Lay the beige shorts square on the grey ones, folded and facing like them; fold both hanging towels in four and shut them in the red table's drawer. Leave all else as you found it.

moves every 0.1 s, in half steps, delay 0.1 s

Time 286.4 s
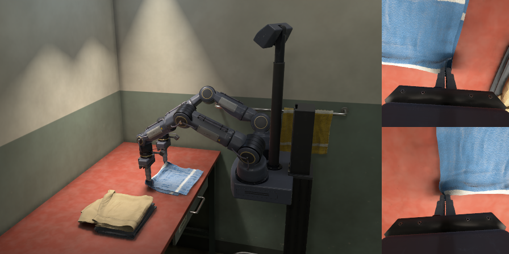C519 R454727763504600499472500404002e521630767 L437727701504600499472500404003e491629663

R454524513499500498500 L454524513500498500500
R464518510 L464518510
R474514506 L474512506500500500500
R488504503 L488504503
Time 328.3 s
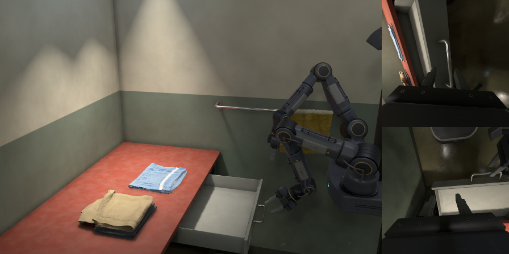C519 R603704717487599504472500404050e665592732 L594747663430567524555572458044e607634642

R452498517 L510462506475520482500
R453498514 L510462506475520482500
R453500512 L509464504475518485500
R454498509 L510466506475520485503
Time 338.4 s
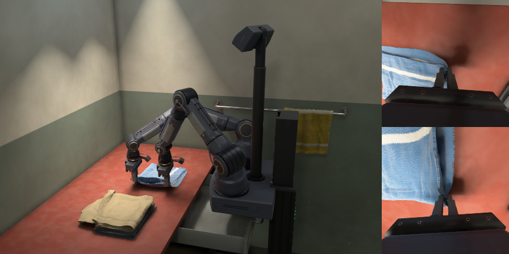C519 R420726707498599513472512405010e488630715 L465726692504599517473517405007e495602654

R509436507492500502500 L510438506
R510438508492500502500 L512438509
R510450506494500501500 L510450508
R509464504496498500500 L509464507
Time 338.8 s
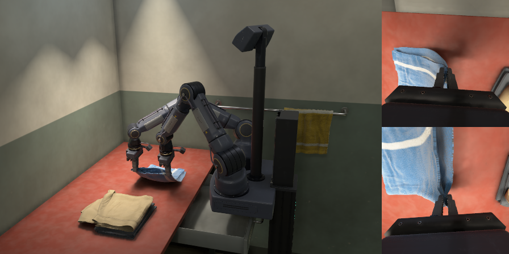C519 R422714708496600508472506404010e493621719 L467714694504599517473517405007e502595651

R504480502 L504482502
R503494501498500501500 L503494501
hold
hold
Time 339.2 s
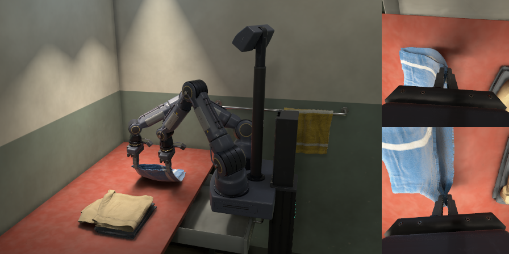C519 R422712709496600506472505404010e494619720 L468711694504599516473517405007e503594650

hold
hold
hold
L502500496
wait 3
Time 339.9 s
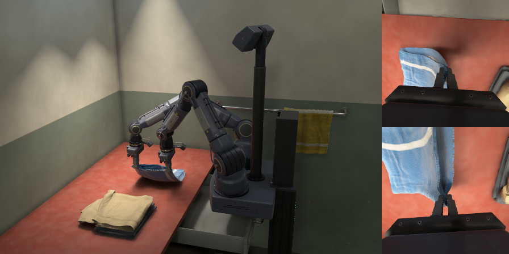C519 R422712709496600506472505404010e494619720 L468712694504599516473517405007e503594650

R502484503 L505484504
R505466509498500501500 L507468508
R510448513497500502500 L512450512
R514436515494500501500 L516438516
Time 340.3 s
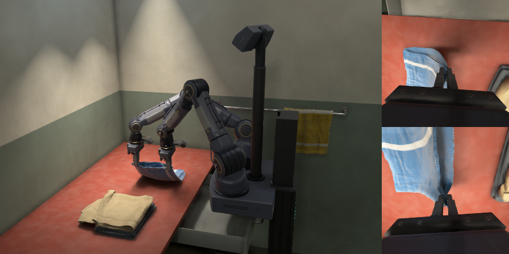C519 R423706710495600505472504404010e497616722 L469706695504599516473517405007e507591648

R513430518494500501500 L517430520e536480490
R514432520494498501500 L515432521e534482491
R514434520494498501500 L518434522e529484490
R515432521494500501500 L518434522e525486487
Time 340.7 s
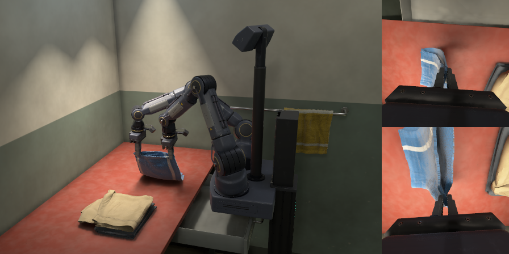C519 R426691715494600500473499404010e503608727 L472691700504599517473517405007e514587646

R515434521495500503500 L518434522e522488489
R516432523 L519434524e521490492
R516434523498500504500 L518434526e520492495
R517436525496500505500 L520436525e517496497
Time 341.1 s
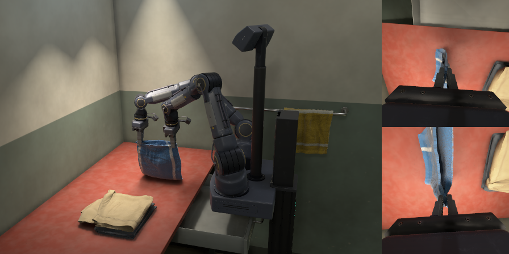C519 R429678719492600497473495404010e510602731 L475678706504599516473517405007e519584643

R519434528496500505500 L522436529e516496500
R518438526498500504500 L522440529e513498502
R515450521498500504500 L519450524502500499500e509500504
R511464514 L514464515
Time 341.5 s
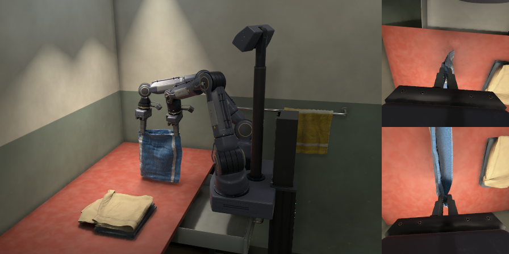C519 R433665725489599494473492404010e516598734 L479665712504599517473517405007e523583643

R507478508 L507480508
hold
hold
L503500498
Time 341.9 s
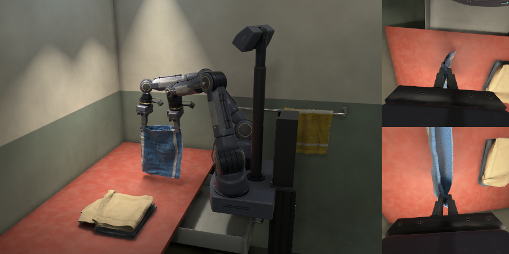C519 R433663726489599494473491404010e518597735 L479663713504598517473517405007e523584643

hold
hold
hold
hold
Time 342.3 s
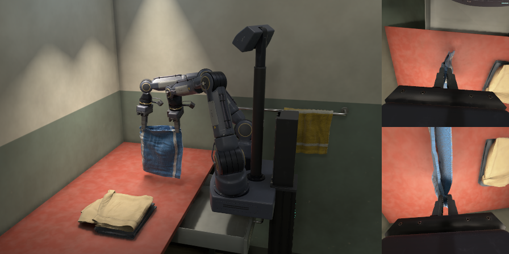C519 R433663726489599494473492404010e518597735 L480663713504598517473517405007e524583643

hold
hold
B497499500
B490496500
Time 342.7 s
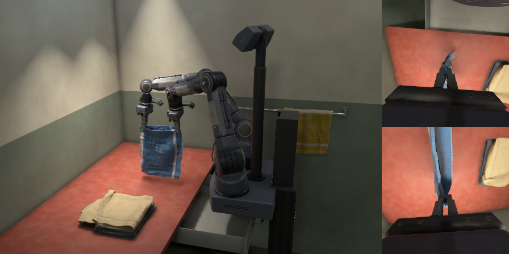C519 R433663726489599494473492404010e518597735 L480663713504598517473517405007e524583643

B481491500
B471487500
B463484500
B455481500
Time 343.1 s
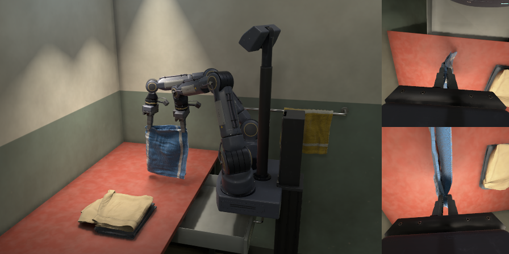C519 R446663728489599494473492404010e531597736 L492663714505598517473518405007e536583645

B450478500
B445476500
B440473500
B438472500
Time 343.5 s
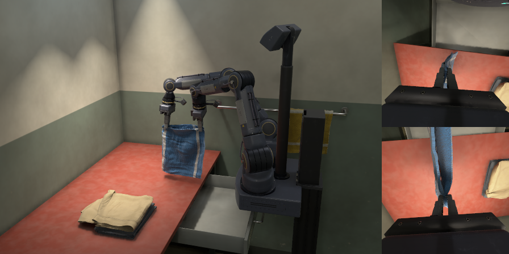C519 R471663731489599494473492404010e555597740 L517663718504598517473517405007e561583648

B435471500
B436473500
B438474499
B440474499
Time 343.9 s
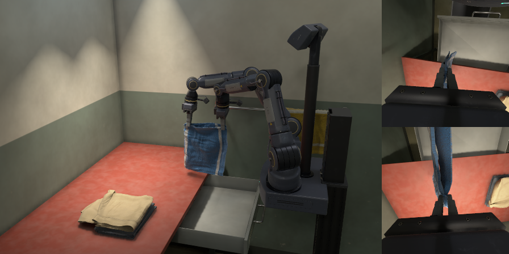C519 R500663735489599494473491404010e585597743 L547663722504598517473517405007e590584652

B444475500
B450478500
B457481500
B465484500
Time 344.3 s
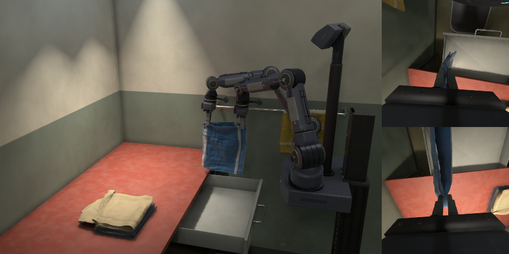C519 R524663739489599494472491404010e608597747 L571663725504598517473517405007e614584655

B472488500
B481492500
B490496500
hold
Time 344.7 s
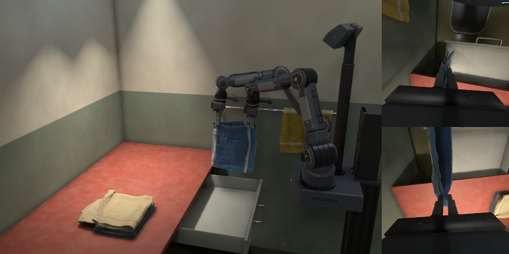C519 R534663740489599494472491404010e618597748 L580663726504598517473517405007e624584656

hold
hold
hold
L505498497
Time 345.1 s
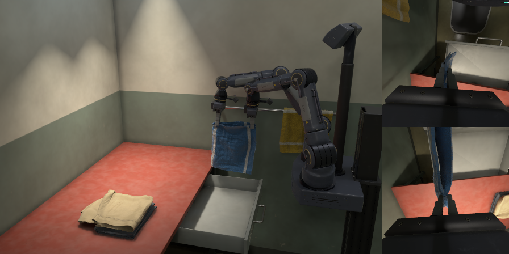C519 R533663740489599494472492404010e618597748 L580663726504598517473517405007e624584656

hold
hold
hold
L502498499
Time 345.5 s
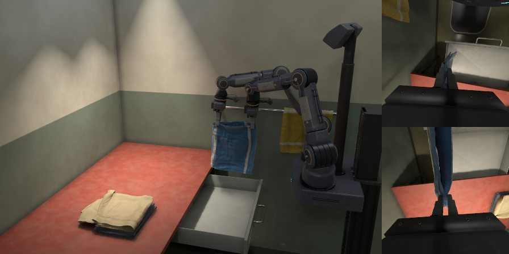C519 R534663739489599494472492404010e618597748 L580663726504598517473517405007e624584656

hold
hold
hold
hold
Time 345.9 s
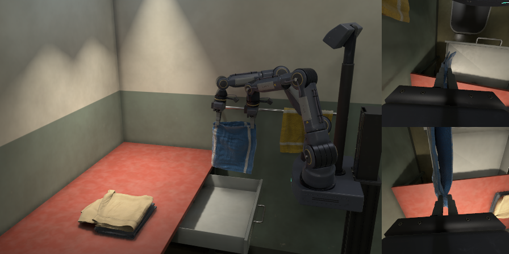C519 R534663739489599494472492404010e618597748 L580663726504598517473517405007e624584656

hold
hold
hold
hold
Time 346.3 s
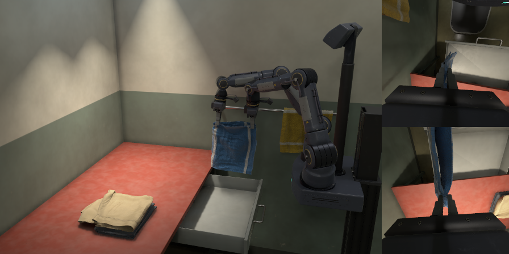C519 R534663739489599494472492404010e618597748 L580663726504598517473517405007e624584656

hold
hold
hold
hold
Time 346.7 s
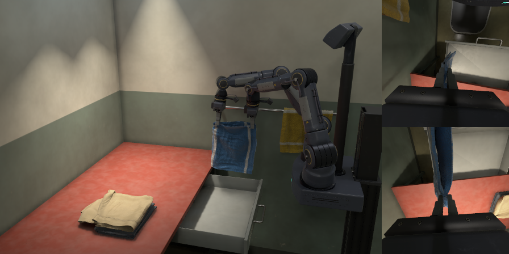C519 R534663739489599494472492404010e618597748 L580663726504598517473517405007e624584656

hold
hold
hold
hold
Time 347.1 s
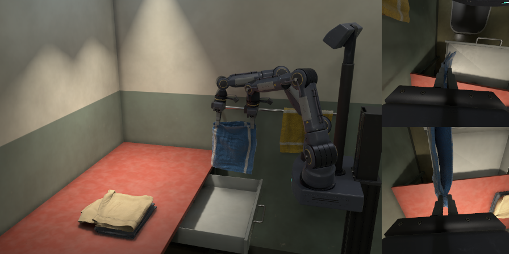C519 R534663739489599494472492404010e618597748 L580663726504598517473517405007e624584656

hold
hold
hold
hold
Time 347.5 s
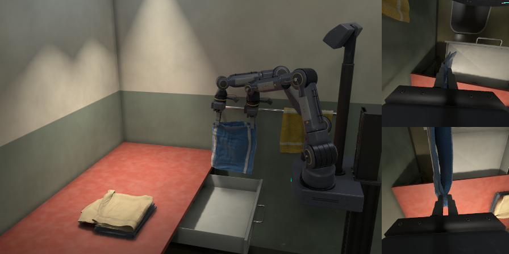C519 R534663739489599494472492404010e618597748 L580663726504598517473517405007e624584656

hold
hold
R503512501 L504512502
R504526507 L506526506
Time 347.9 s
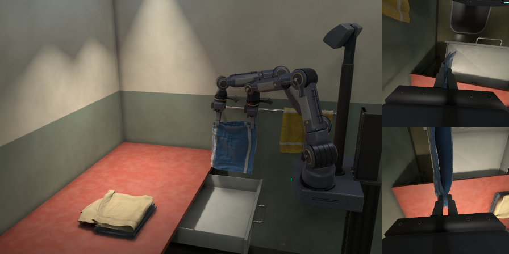C519 R534664740489599494473492404010e618597748 L580664726504598517473517405007e624584657

R504544511 L506542510
R505556513 L507554512
R504562511 L509562511
R503562510 L508564509
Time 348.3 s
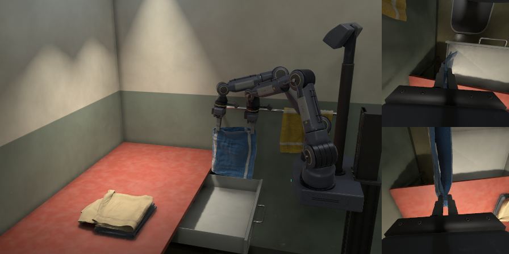C519 R534675743489599494472492404010e617599750 L581675729504598517473517405007e622586662

R503562505 L508562505
R503562501 L504564500
R503564498 L505566497
R501562495 L504564495
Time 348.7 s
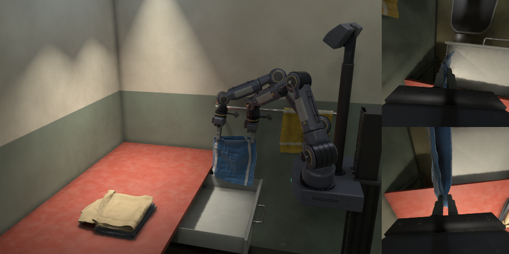C519 R535689743490599494473492404010e614602752 L581689730504598517473517405007e620590667

R498552485 L500554484
R493540469 L495540468
R487528452 L490530452
R485522439 L486524438
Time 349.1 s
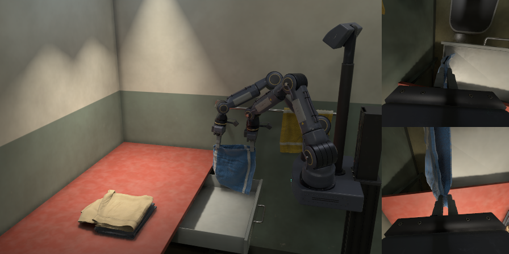C519 R533699738489599494472491404010e610605749 L580699725504598517473517405007e616591667

R483518436 L484518435e484492477
R483516436 L484516435
R483516440 L485516437
R483518440 L485518437
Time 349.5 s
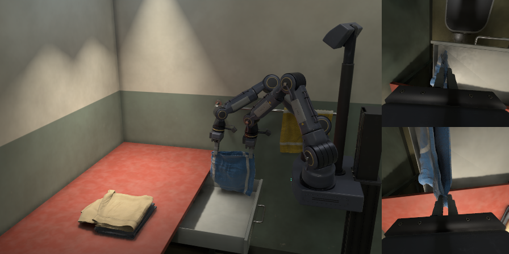C519 R530703725490599494472492404010e604608742 L576703711504598517473518405007e612589662

R484520442 L485520439
R484522442 L486524441
R486528445 L487530443
R487532452 L488532449
